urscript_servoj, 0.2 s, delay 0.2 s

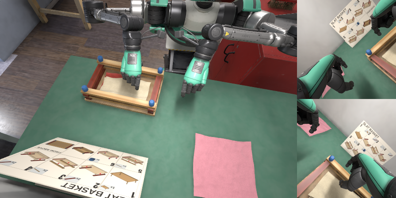R joints 124 81 -82 129 83 -82 46, 475 -261 976, -1 1 -100, 100 5 -1, 30, tips 15 16 125, 15 78 126, 6 44 74, -10 40 66, -21 39 60. L joints 127 23 -86 108 76 -83 71, 493 -62 982, 1 0 -100, -96 29 -1, 31, tips 15 -15 124, 15 -79 126, 6 -44 74, -10 -40 66, -21 -39 59. Torso joints 131. Base. Camera 845 -183 1511, -48 -4 -88, -10 100 1
servoj([2.1695, 1.4183, -1.4290, 2.2533, 1.4482, -1.4399, 0.8011]) # right
rq_move(176) # right
set_thumb([0.015, 0.016, 0.125]) # right
set_index([0.015, 0.078, 0.126]) # right
set_middle([0.006, 0.044, 0.074]) # right
set_ring([-0.010, 0.040, 0.066]) # right
set_little([-0.021, 0.039, 0.060]) # right
servoj([2.2106, 0.3937, -1.4960, 1.8867, 1.3291, -1.4456, 1.2388]) # left
rq_move(173) # left
set_thumb([0.015, -0.015, 0.124]) # left
set_index([0.015, -0.079, 0.126]) # left
set_middle([0.006, -0.044, 0.074]) # left
set_ring([-0.010, -0.040, 0.066]) # left
set_little([-0.021, -0.039, 0.059]) # left
set_torso([0.131])
set_base([0.000, 0.000, 0.0000])

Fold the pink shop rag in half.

servoj([2.1851, 1.1607, -1.4971, 2.1593, 1.3826, -1.4356, 0.9594]) # right
rq_move(161) # right
set_thumb([0.015, 0.012, 0.125]) # right
set_index([0.015, 0.081, 0.126]) # right
servoj([2.1718, 0.5880, -1.4974, 1.9251, 1.3332, -1.4031, 1.0880]) # left
rq_move(158) # left
set_thumb([0.015, -0.011, 0.124]) # left
set_index([0.015, -0.082, 0.126]) # left
set_middle([0.006, -0.044, 0.073]) # left
set_torso([0.132])
set_base([0.000, 0.000, 0.0001])
